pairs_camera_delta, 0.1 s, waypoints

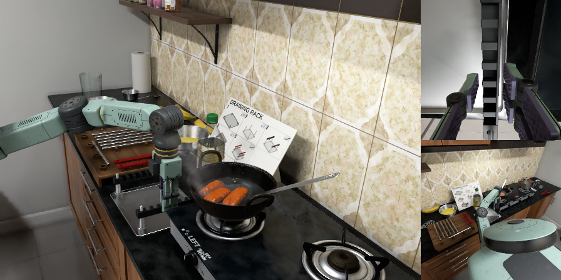R -123 174 1142, -4 92 39, 49 36 -79, 29. Base. Camera 699, 4 -92 -39

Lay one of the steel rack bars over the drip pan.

position x=+0 y=-6 z=-3 rotation rx=-0.2 ry=-0.3 rz=-0.4 | base forward=+0 left=+0 turn_left=+0.0
